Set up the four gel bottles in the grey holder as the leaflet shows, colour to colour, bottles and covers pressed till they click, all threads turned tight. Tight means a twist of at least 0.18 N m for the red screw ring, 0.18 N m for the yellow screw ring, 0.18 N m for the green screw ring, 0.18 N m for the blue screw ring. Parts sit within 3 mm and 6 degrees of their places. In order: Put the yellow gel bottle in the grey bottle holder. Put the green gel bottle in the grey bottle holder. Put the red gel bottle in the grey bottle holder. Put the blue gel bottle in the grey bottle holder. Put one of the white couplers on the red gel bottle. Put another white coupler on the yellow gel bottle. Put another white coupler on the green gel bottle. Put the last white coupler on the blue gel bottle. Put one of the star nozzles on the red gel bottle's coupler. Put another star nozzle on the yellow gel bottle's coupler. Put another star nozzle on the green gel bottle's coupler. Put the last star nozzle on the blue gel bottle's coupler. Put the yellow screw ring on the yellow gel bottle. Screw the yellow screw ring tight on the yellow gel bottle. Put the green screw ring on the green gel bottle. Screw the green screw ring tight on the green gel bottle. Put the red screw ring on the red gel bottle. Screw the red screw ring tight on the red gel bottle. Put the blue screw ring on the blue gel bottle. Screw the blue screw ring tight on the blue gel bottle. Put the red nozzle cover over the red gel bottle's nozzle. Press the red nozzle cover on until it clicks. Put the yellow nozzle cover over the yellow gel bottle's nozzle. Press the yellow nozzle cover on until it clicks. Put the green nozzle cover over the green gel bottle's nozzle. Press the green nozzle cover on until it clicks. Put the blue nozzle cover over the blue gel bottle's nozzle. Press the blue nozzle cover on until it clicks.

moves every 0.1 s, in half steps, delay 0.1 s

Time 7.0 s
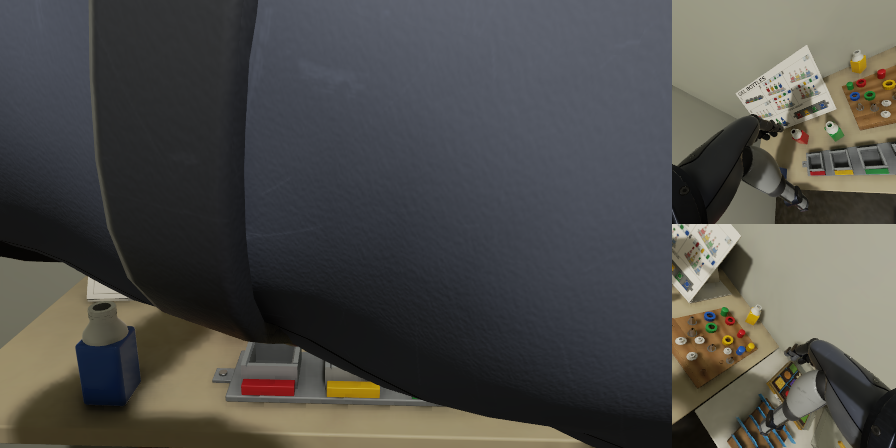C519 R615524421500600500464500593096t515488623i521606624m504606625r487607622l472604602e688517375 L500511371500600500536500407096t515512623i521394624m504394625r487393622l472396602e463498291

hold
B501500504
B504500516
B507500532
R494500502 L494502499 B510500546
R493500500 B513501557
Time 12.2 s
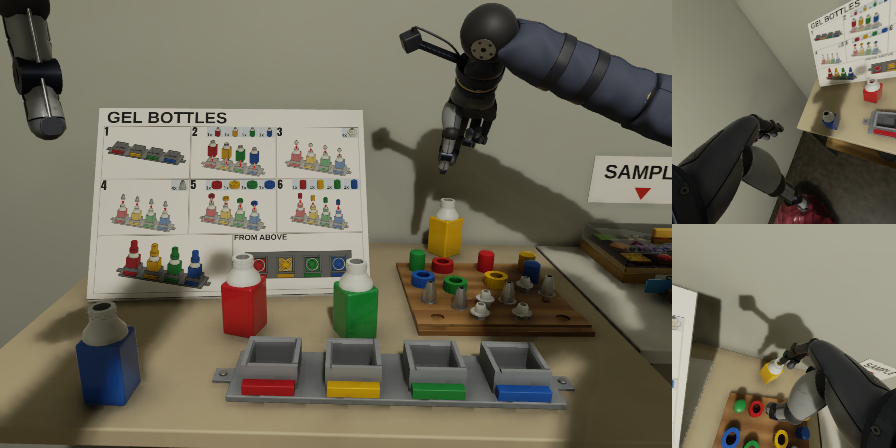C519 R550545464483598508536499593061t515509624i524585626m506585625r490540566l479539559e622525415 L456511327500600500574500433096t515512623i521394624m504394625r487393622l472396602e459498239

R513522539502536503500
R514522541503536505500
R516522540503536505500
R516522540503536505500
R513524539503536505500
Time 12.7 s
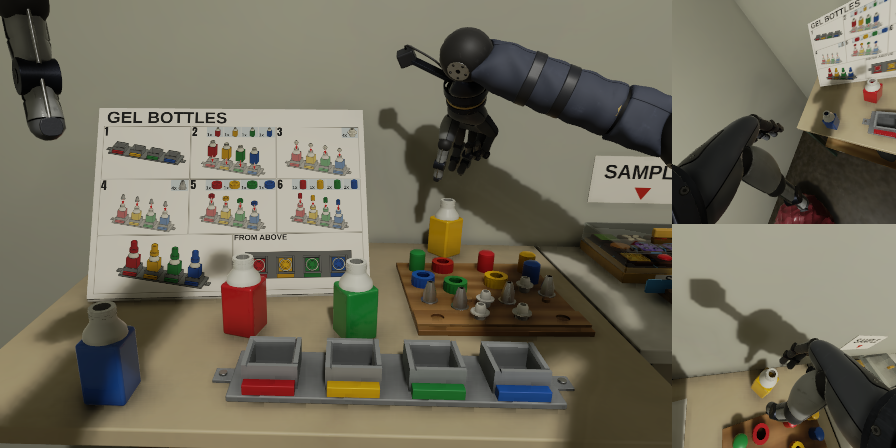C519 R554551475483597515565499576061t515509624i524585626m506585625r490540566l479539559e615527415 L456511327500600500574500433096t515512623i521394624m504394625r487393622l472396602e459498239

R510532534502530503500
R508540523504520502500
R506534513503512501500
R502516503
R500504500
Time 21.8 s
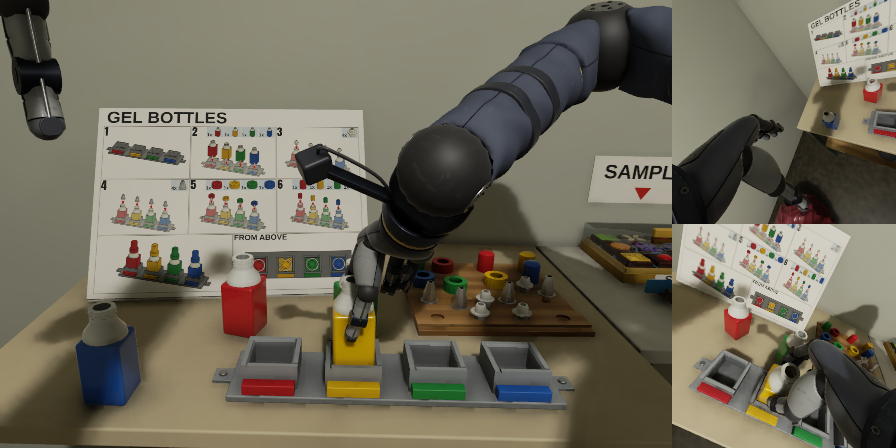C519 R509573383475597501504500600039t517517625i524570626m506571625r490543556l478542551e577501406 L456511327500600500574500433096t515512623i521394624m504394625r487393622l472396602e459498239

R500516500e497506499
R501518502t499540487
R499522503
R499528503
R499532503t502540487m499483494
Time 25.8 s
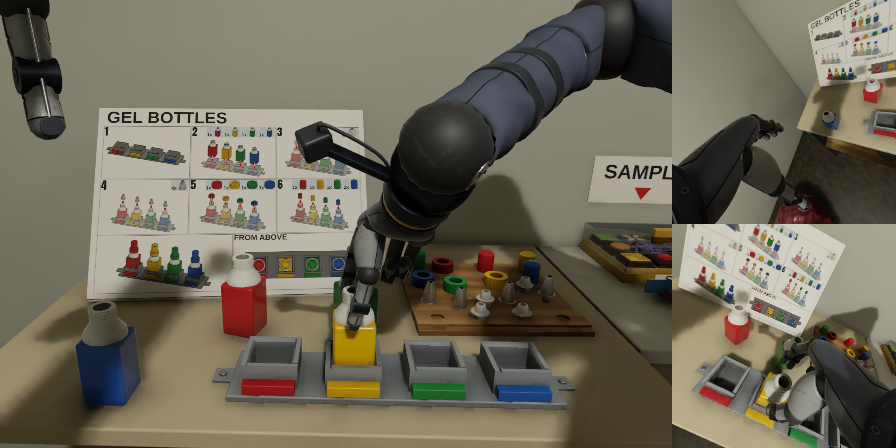C519 R509563383475597501503500600062t515508624i524585626m507585625r490540566l479539559e579495406 L456511327500600500574500433096t515512623i521394624m504394625r487393622l472396602e459498239

R500452545501478487500
R500474559501470483500
R501488564503468482500
R501492564503468482500
R501494564505468482500
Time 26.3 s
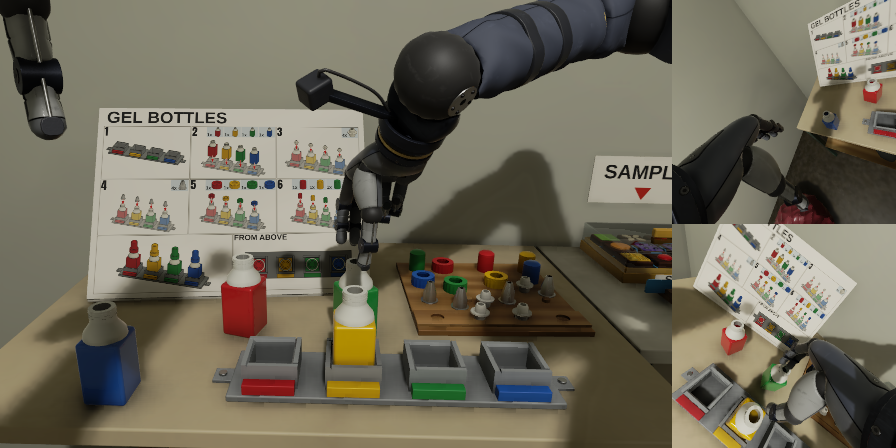C519 R509555396489599498480500598062t515508624i524585626m507585625r490540566l479539559e588490409 L456511327500600500574500433096t515512623i521394624m504394625r487393622l472396602e459498239

R501506554505472485500
R500524538502480489500e510506505
R500528522503488493500
hold
R500504500
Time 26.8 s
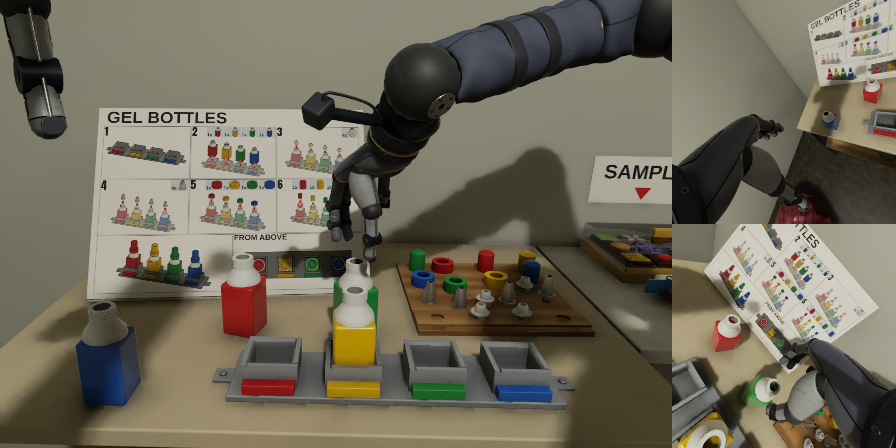C519 R510559407500600500461500592062t515508624i524585626m507585625r490540566l479539559e594491411 L456511327500600500574500433096t515512623i521394624m504394625r487393622l472396602e459498239

hold
hold
hold
R502516499500494500500
R504532500500490500500
R504544500500492500500
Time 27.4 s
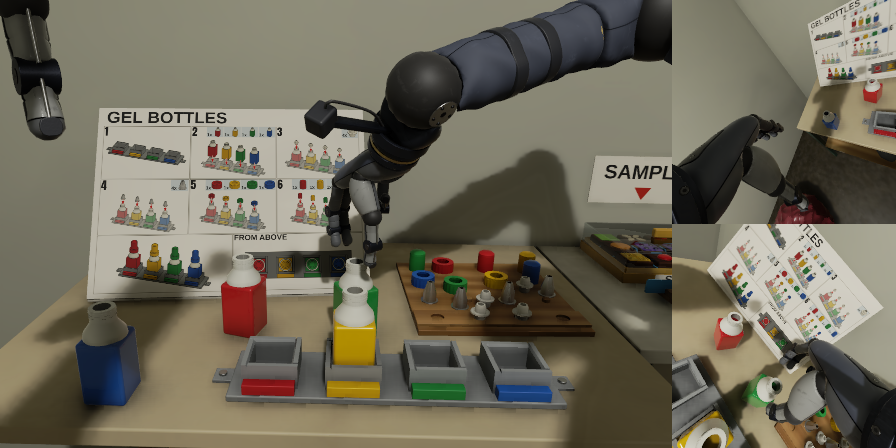C519 R510563407500600500458500591062t515508624i524585626m507585625r490540566l479539559e594493412 L456511327500600500574500433096t515512623i521394624m504394625r487393622l472396602e459498239

R503552501
R502552499e491522501
R499544498e487518499
R500532500e493514500
R500522500
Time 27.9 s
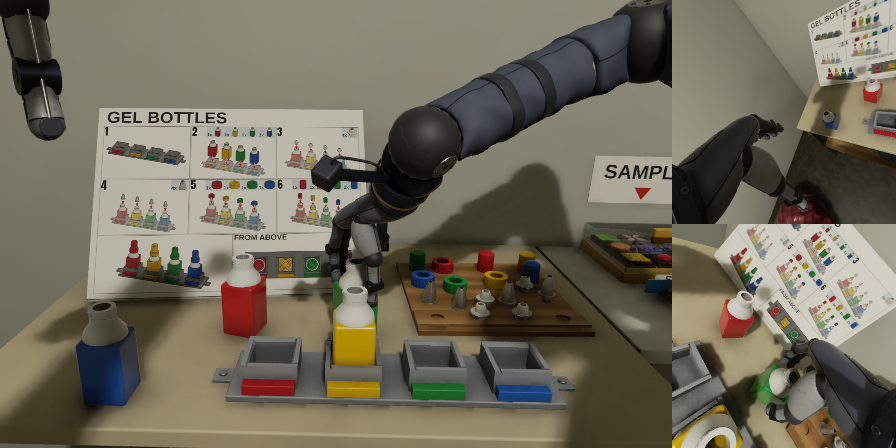C519 R510575407500600500456500590062t515508624i524585626m507585625r490540566l479539559e593499413 L456511327500600500574500433096t515512623i521394624m504394625r487393622l472396602e459498239

R500510500
hold
hold
Rt500506500i500496500m500495500
hold
Rt500505500i500496500m500495500
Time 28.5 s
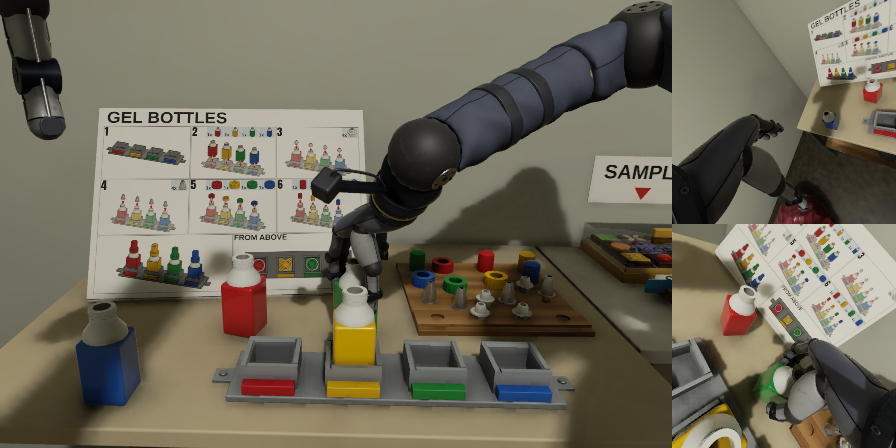C519 R510576407500600500456500590054t515512624i523582626m507581625r490540566l479539559e592500413 L456511327500600500574500433096t515512623i521394624m504394625r487393622l472396602e459498239

Rt500504500i500496500m500495500
Rt500504500i500495500m500495500
Rt500504500i500495500m500495500
Rt500504500i500494500m500495500
Rt500504500i500494500m500495500
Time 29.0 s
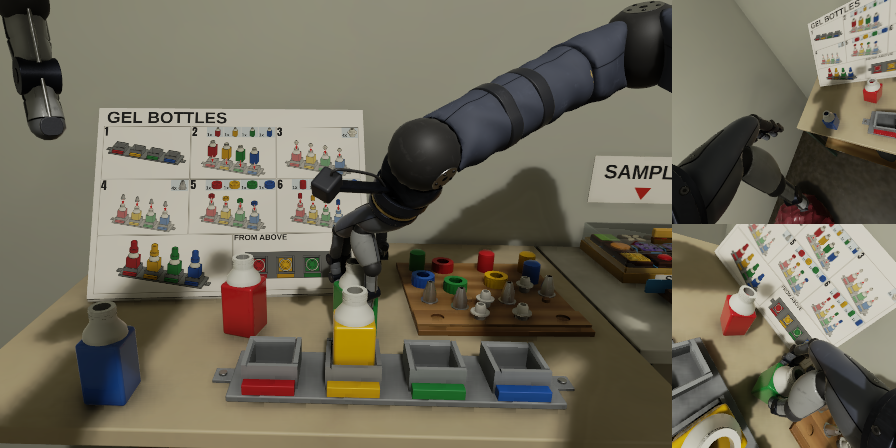C519 R510576407500600500456500590043t515517624i524575626m506575625r490540566l479539559e592500413 L456511327500600500574500433096t515512623i521394624m504394625r487393622l472396602e459498239

Rt500499500i500499500m500499500
Rt501514498i499494499m500494498r500500498l500500499
Rt502529493i499487497m499488496r500500497l500500498
Rt503539487i498481495m499482493l500500497
Rt503537488r500500497
Rt504537487i498479494m499480493r500500497l501501498
Rr500500497l501501498
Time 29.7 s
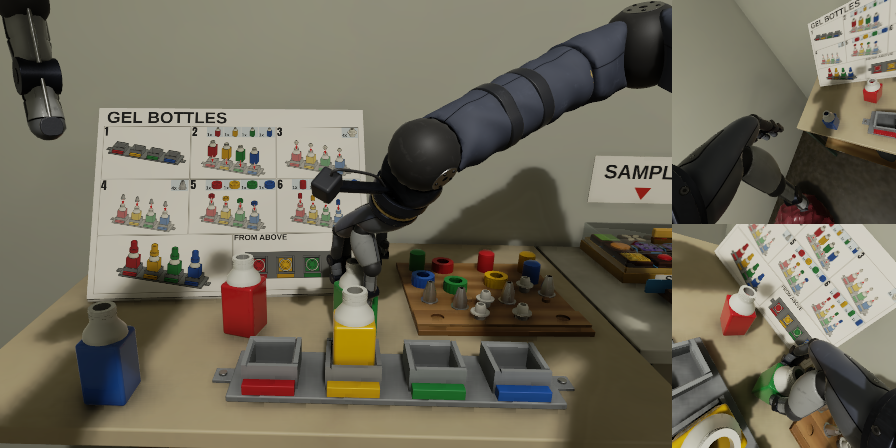C519 R510576407500600500456500590038t515520624i523573626m506573625r490540563l479539556e592500413 L456511327500600500574500433096t515512623i521394624m504394625r487393622l472396602e459498239

Rr500500497l501501498
hold
R500488500r500500497l500500498
R500466500
R500440500
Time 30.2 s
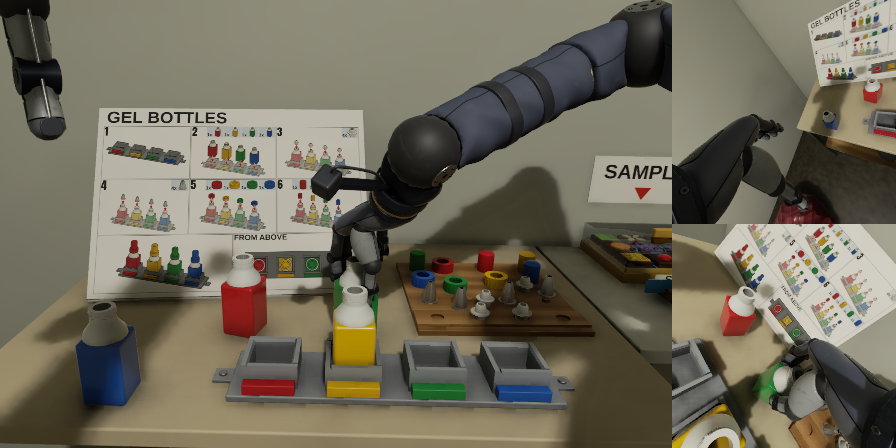C519 R510573407500600500456500590037t515520624i523573625m506572625r491540558l479540553e593499413 L456511327500600500574500433096t515512623i521394624m504394625r487393622l472396602e459498239

R502420499r499501499l500501499
R510416489500506500500e513454494
R524426470500516500500e506454491
R537448450500526500500t503537487r500501499l500501499e499464491
R548476438499532498500e486478490
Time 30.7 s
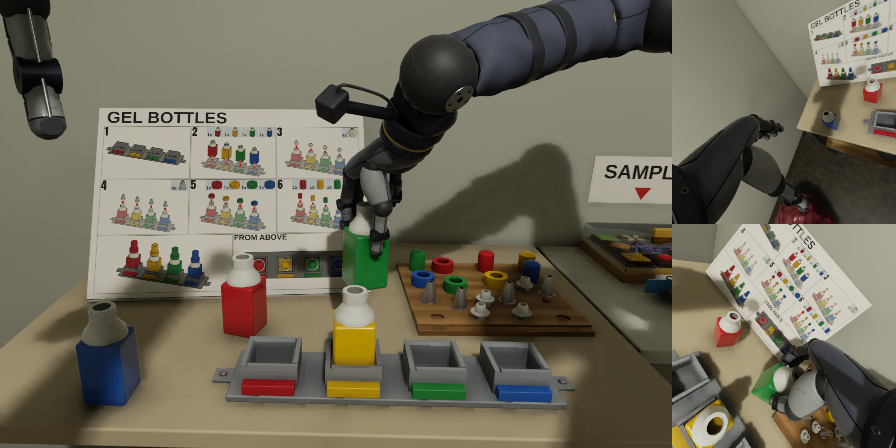C519 R514555403499600500464500593037t515520624i523573625m506572625r490541557l479541552e596490412 L456511327500600500574500433096t515512623i521394624m504394625r487393622l472396602e459498239

R554494432499536498500e479486490
R555500429499538498500m500481493r500502499e471492488
R551512434500536500500e466500488
R545532440500532500500e462506489
R534546457499524498500e463500486
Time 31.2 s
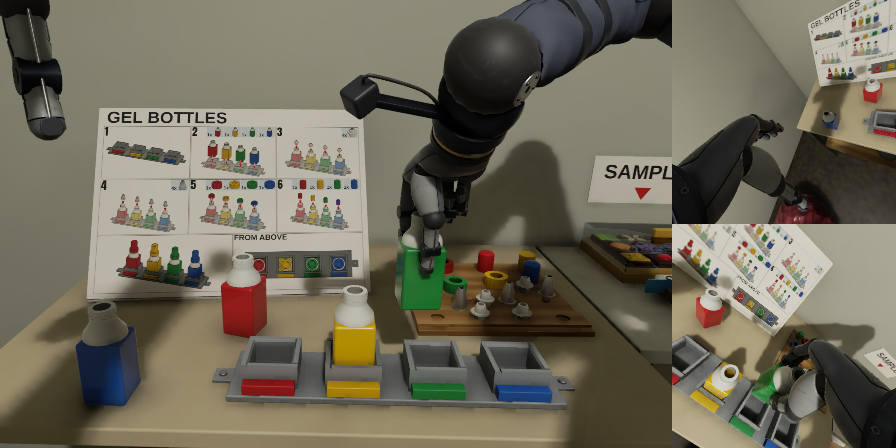C519 R529556384499600500498500600037t515520624i523573625m506572625r490543556l478542551e588487408 L456511327500600500574500433096t515512623i521394624m504394625r487393622l472396602e459498239

R516546480e471502488
R504532495e484504494
hold
R500502500500500500500
hold
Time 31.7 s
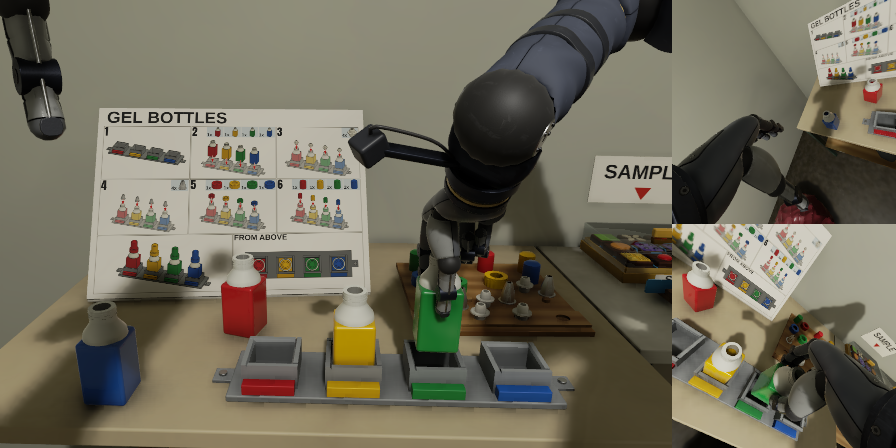C519 R531564381500600500504500600038t515519624i523573625m507572625r490543556l478542551e584487407 L456511327500600500574500433096t515512623i521394624m504394625r487393622l472396602e459498239

hold
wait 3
R501510502
R501524502497500499500
R501530502
R502532499
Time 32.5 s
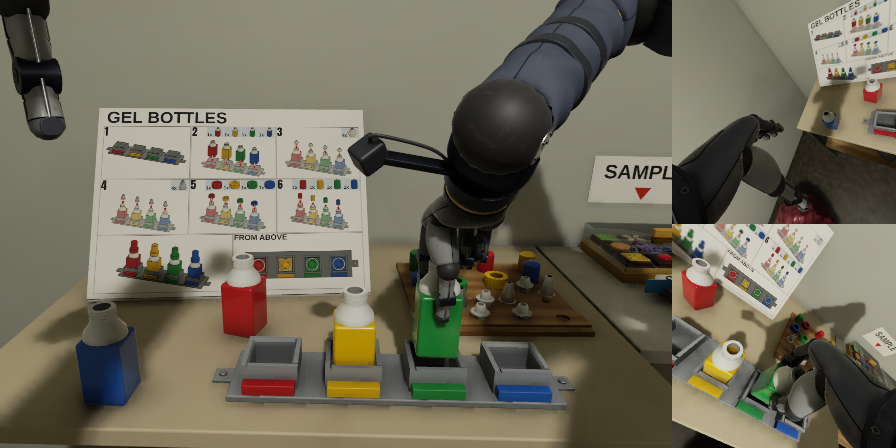C519 R531567381500600499504501600038t515519624i523573625m507572625r490543556l478542551e584490407 L456511327500600500574500433096t515512623i521394624m504394625r487393622l472396602e459498239

R502530499
R500526500
R500520500
R500518500
R500516500
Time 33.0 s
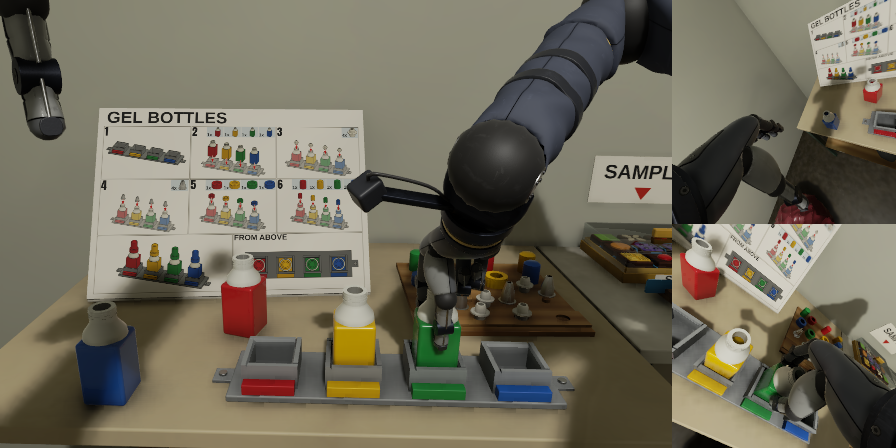C519 R531574381500600499503501600038t514519624i523573625m507572625r490543556l478542551e582494408 L456511327500600500574500433096t515512623i521394624m504394625r487393622l472396602e459498239

R503524501
R501528502
R503532501
R503532501
hold
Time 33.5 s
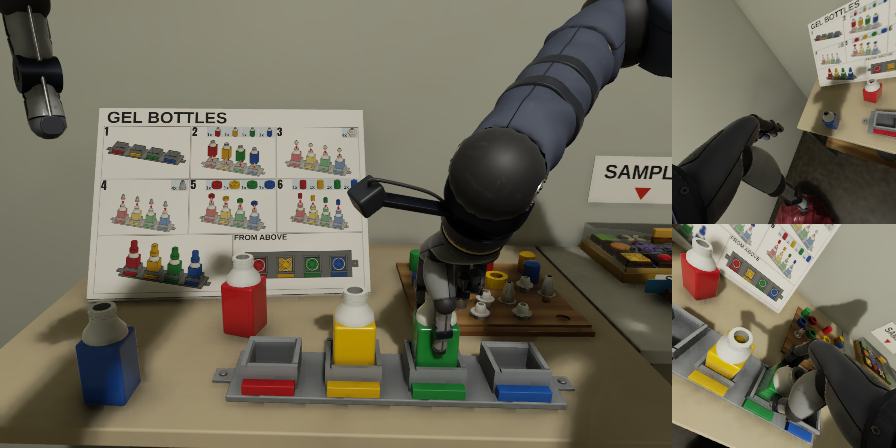C519 R531575381499600500504500600038t514518624i523572625m506571624r490543556l478542551e582495408 L456511326500600500574500433096t515512623i521394624m504394625r487393622l472396602e459498239

R503530501
hold
R503528501
R503518501e492502495
R503508501
R502500499
R502492499
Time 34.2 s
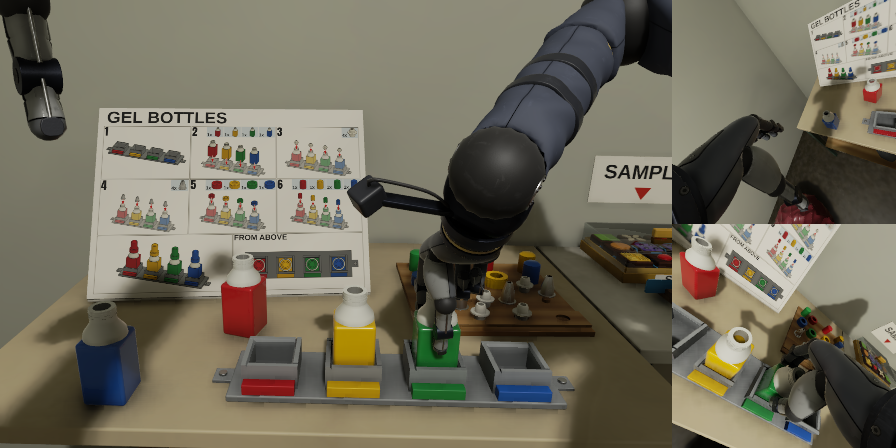C519 R531574381500600499504501600038t514518624i523572625m507571624r490543556l478542551e582494408 L456511327500600500574500433096t515512623i521394624m504394625r487393622l472396602e459498239

R502492499
hold
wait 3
Rt502521496i499490498m499490497
Rt500501500i500500501m500499500
Rt500499500i500501500m500501500
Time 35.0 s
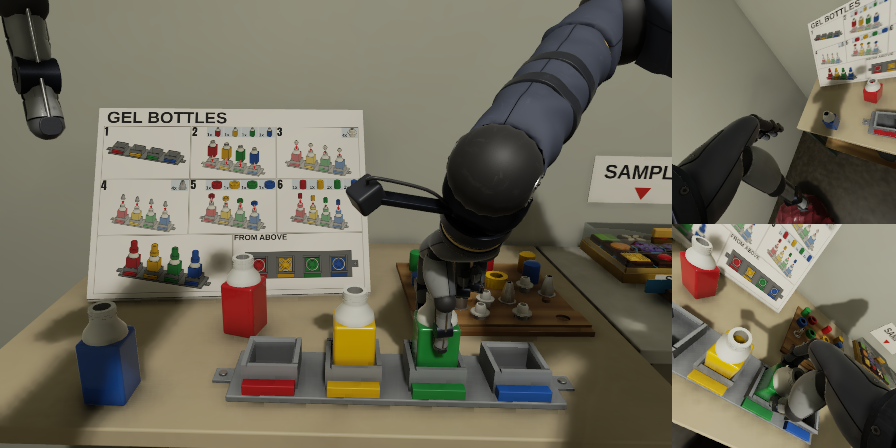C519 R531574381500600499503501600040t514517624i524572625m506572625r490543556l478542551e582493407 L456511327500600500574500433096t515512623i521394624m504394625r487393622l472396602e459498239

Rt500498500i500503500m500503500
Rt500497499i500503499m500503499
Rt500493500i500508500m500507500r500499502l500499501
Rt500491500i500510500m500510500r500497503l500500503
Rt501494500r500498506l500499503
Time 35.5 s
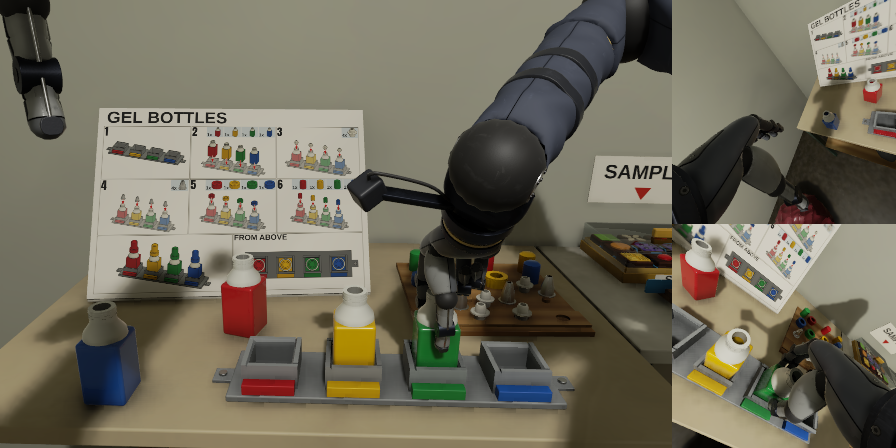C519 R531573381500600499504501600053t514511624i524580625m507579625r490542557l478542552e582493407 L456511327500600500574500433096t515512623i521394624m504394625r487393622l472396602e459498239

Rt501498500r500499504l501498506
Rt500501500
Rt500501500r500500502l500500503
Rr500500502l500500502
Rr500500502
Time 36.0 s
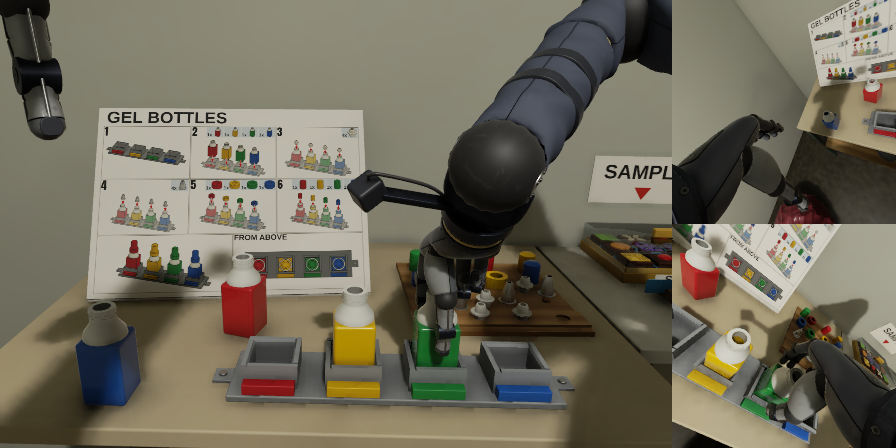C519 R531573381500600499504501600062t515508624i524585625m507585625r490540563l478540559e582493407 L456511327500600500574500433096t515512623i521394624m504394625r487393622l472396602e459498239

Rr500500502
Rr500500502
R500488500r500500502
R498468501500498500500
R488448508500492500500
R472434516500484500500
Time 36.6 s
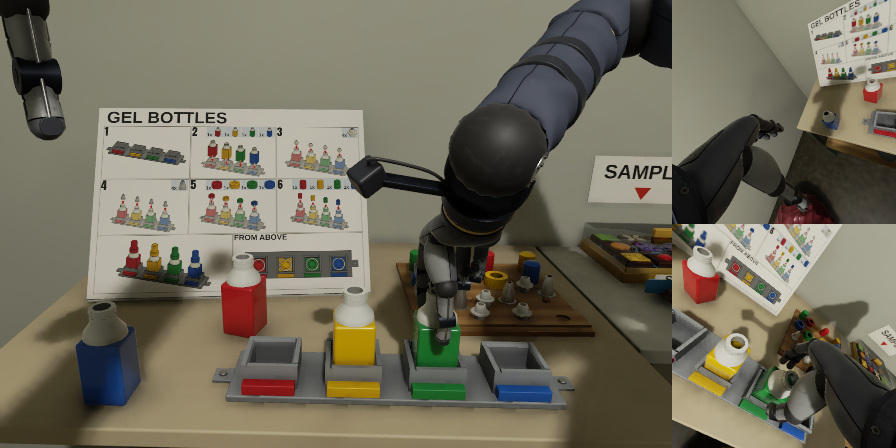C519 R530567382500600499501501600062t515508624i524585625m507585625r490540566l479540559e584490408 L456511327500600500574500433096t515512623i521394624m504394625r487393622l472396602e459498239

R459440521500476500500e516466495
R450460525500468500500e511474495
R445478528501466502500
R443490529501466502500
R443496529501464502500
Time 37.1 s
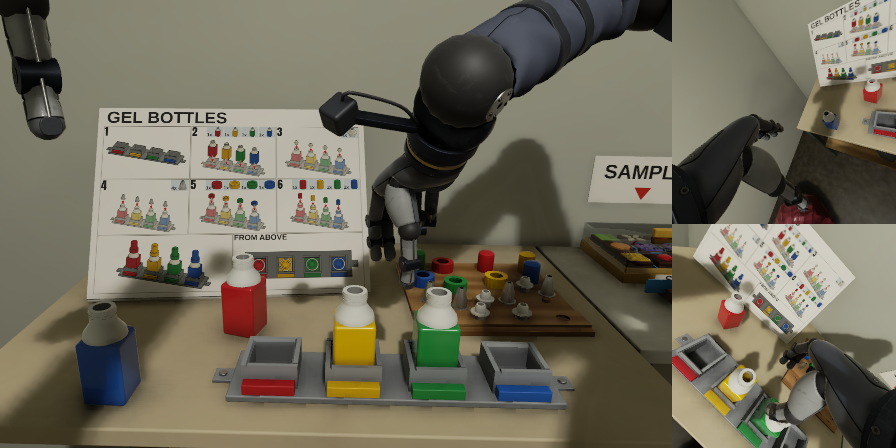C519 R516557389501600499473501596062t515508624i524585625m507585625r490540566l479540559e587485407 L456511327500600500574500433096t515512623i521394624m504394625r487393622l472396602e459498239

R445496528501464502500
R445496528500466500500
R445496528500466500500e497502499
R445496528501466502500
R445496528501466502500
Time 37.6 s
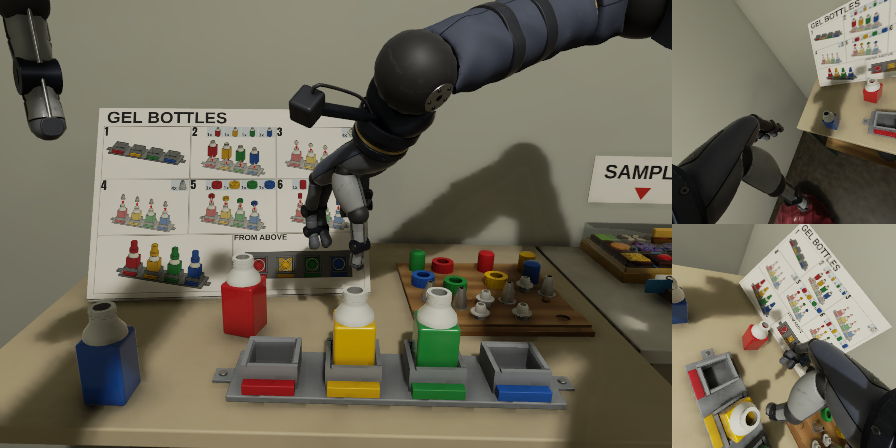C519 R501556397501600500443501582062t515508624i524585625m507585625r490540566l479540559e587486408 L456511327500600500574500433096t515512623i521394624m504394625r487393622l472396602e459498239

R445496528499464503500
R445496528499464503500
R445498528500466500500
R443496527501466502500e478516495
R443496527499466503500e477516493
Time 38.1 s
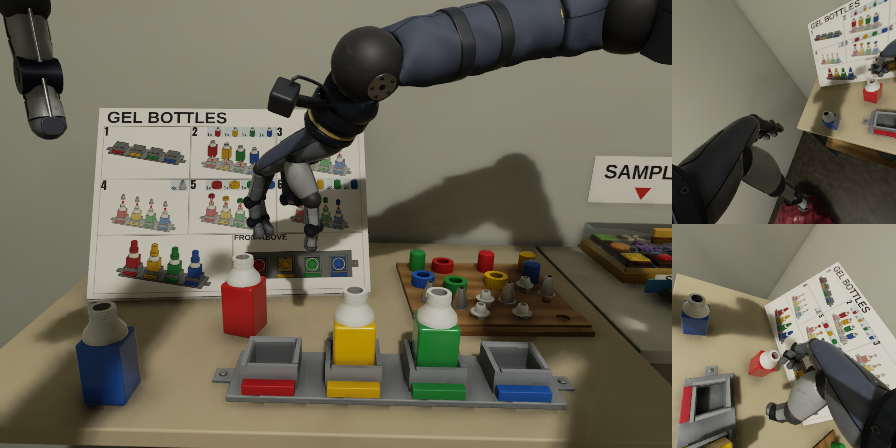C519 R485555405501600500419501559062t515508624i524585625m507585625r490540566l479540559e583491407 L456511327500600500574500433096t515512623i521394624m504394625r487393622l472396602e459498239

R445498528501466502500e473518491
R451508524501470502500
R466524517500478500500
R482530509500488500500
hold
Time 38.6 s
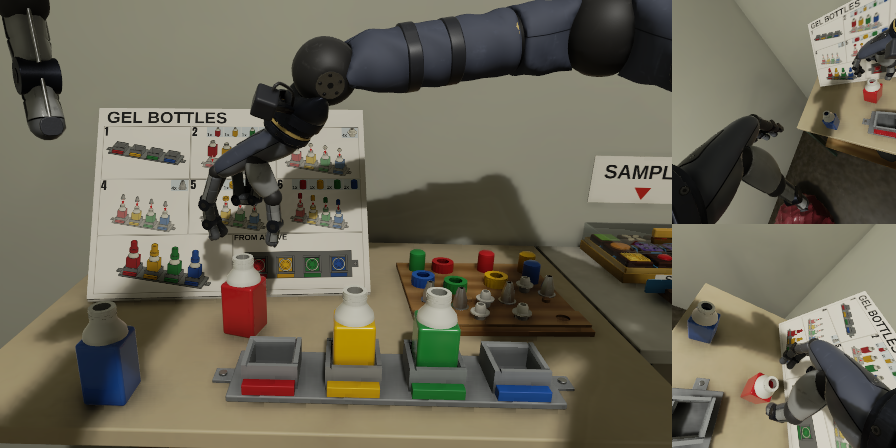C519 R474559410501600500408501539062t515508624i524585625m507585625r490540566l479540559e576498405 L456511327500600500574500433096t515512623i521394624m504394625r487393622l472396602e459498239

R500502500
hold
hold
hold
R500504500500494500500
R500508500500490500500
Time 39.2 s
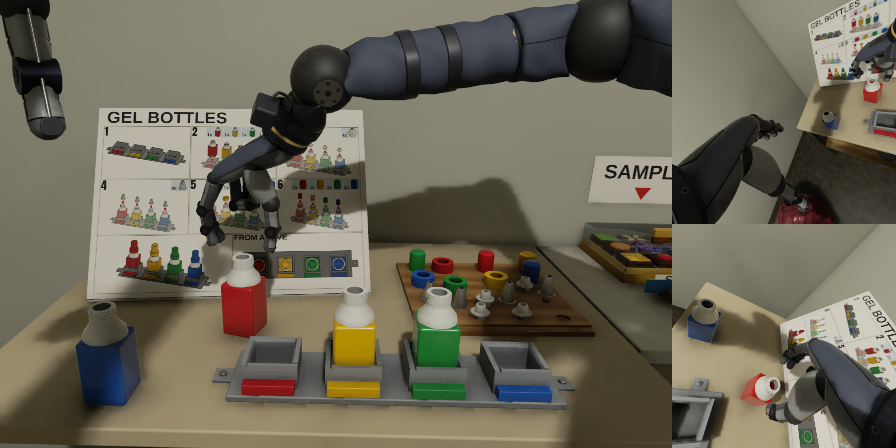C519 R474559410500600500408500538062t515508624i524585625m507585625r490540566l479540559e576498406 L456511327500600500574500433096t515512623i521394624m504394625r487393622l472396602e459498239

R501520502500484500500
R501532502500482500500
R500542500498488501500
R500550500
R500548500
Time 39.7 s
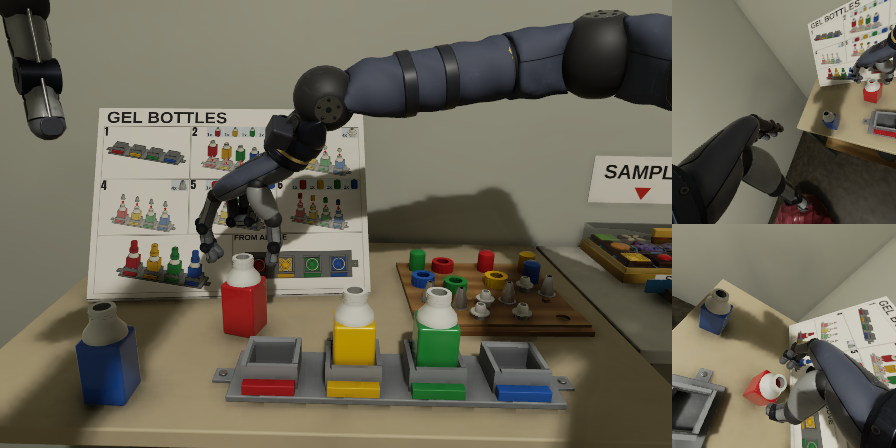C519 R474567410500600500404500527062t515508624i524585625m507585625r490540566l479540559e576505406 L456511327500600500574500433096t515512623i521394624m504394625r487393622l472396602e459498239

R500542500e493514497
R500530500
R502520499
hold
R500502500
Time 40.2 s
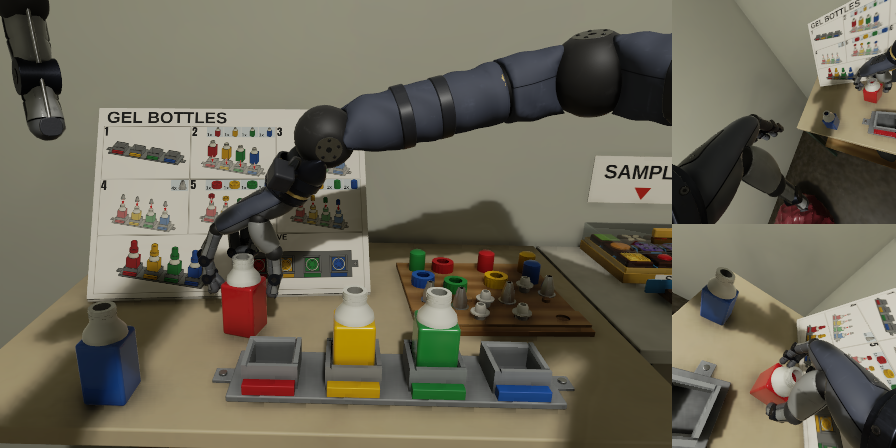C519 R474576410500600499404500527062t515508624i524585625m507585625r490540566l479540559e576508406 L456511327500600500574500433096t515512623i521394624m504394625r487393622l472396602e459498239

hold
hold
Rt500505500i500496500m500496500
Rt500506500i500495500m500495500
Ri500495500m500495500
Rt500505500i500495500m500495500
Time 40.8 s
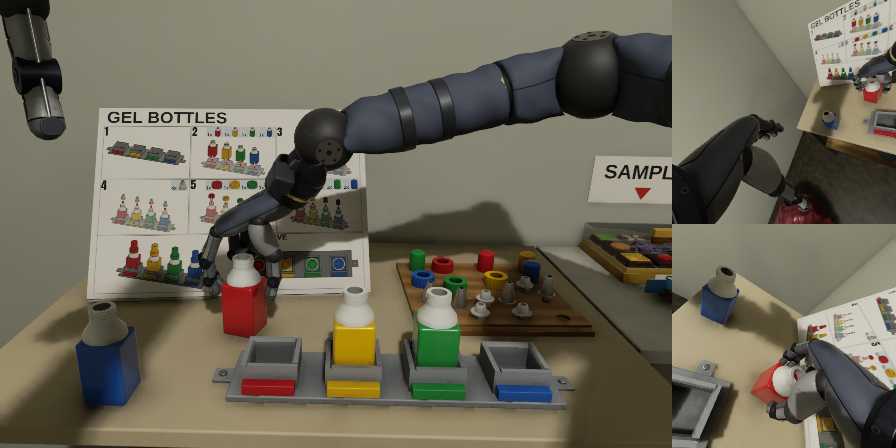C519 R474576410500600500404500527053t515512624i524581625m507581625r490540566l479540559e575508406 L456511327500600500574500433096t515512623i521394624m504394625r487393622l472396602e459498239

Rt500504500i500495500m500495500
Rt500504500i500495500m500495500
Rt500504500i500495500m500495500
Rt500499500i500495500m500495500
Rt500501500i500499500m500499500
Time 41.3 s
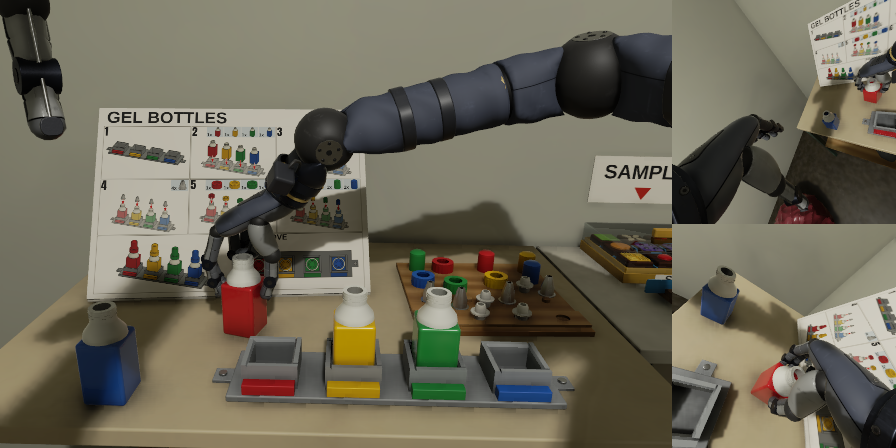C519 R474576410500600500404500527043t515517624i524575626m506574625r490540566l479540559e575508406 L456511327500600500574500433096t515512623i521394624m504394625r487393622l472396602e459498239

Rt501515498i499494499m500495498r500500499l500500499
Rt502531493i499488497m499489496r500500497l500500498
Rt504539487i498482495m499483494l501500497
Rr500500497
Rt504537487i498479494m499481493r500500497l501501498
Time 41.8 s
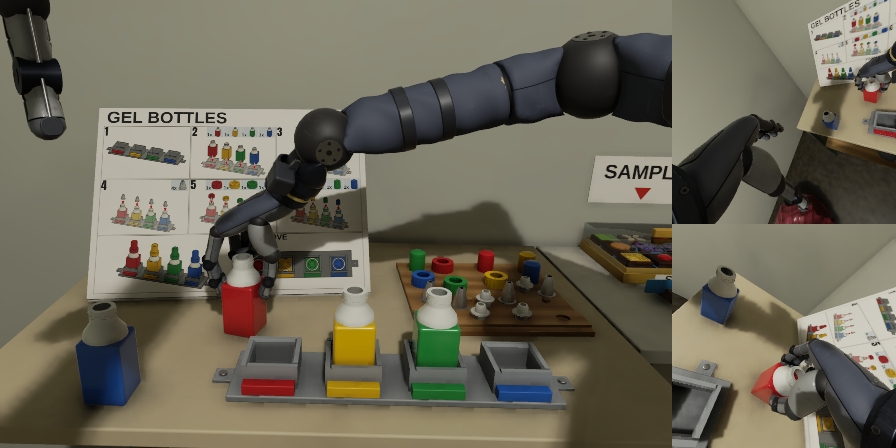C519 R474576410500600500404500527038t515520624i523573625m506573625r490540563l479540556e575508406 L456511327500600500574500433096t515512623i521394624m504394625r487393622l472396602e459498239

Rr500500497l500500498
Rr500500497l500500498
hold
R502496499r500501497l500501498
R502480499
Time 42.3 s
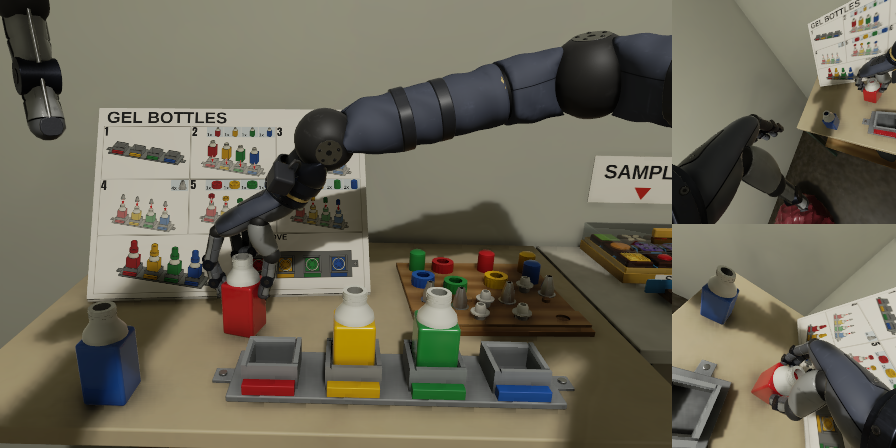C519 R474576410500600500404500527037t515520624i524573625m506572625r491540559l479540553e576508406 L456511327500600500574500433096t515512623i521394624m504394625r487393622l472396602e459498239

R501458494500498500500
R512444474500492500500r499501499l500501498
R524440449500488500500
R532452427500484500500e528464510
R538466414500480500500r500501499e527466509
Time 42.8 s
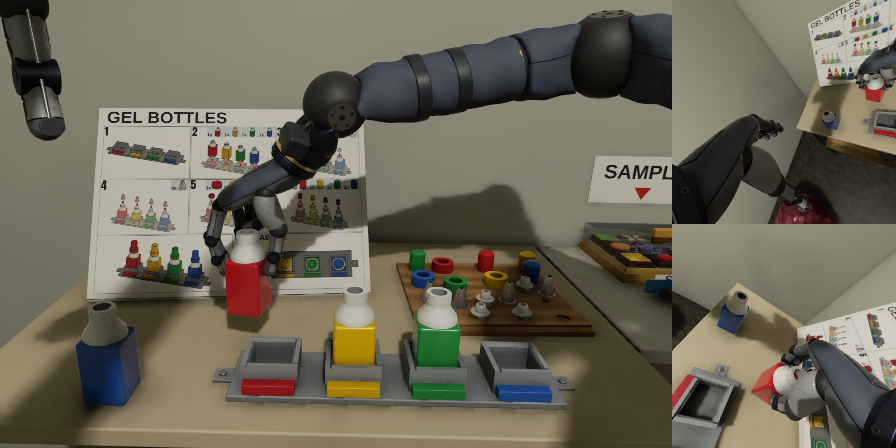C519 R478563400500600500402500519037t515520624i524573625m506572625r490542557l478542551e581501408 L456511327500600500574500433096t515512623i521394624m504394625r487393622l472396602e459498239

R540478410500478500500e523474507
R539484416500480500500e520482506
R525504443500486500500e509496503
R512520474499494498500
R503522493499498498500
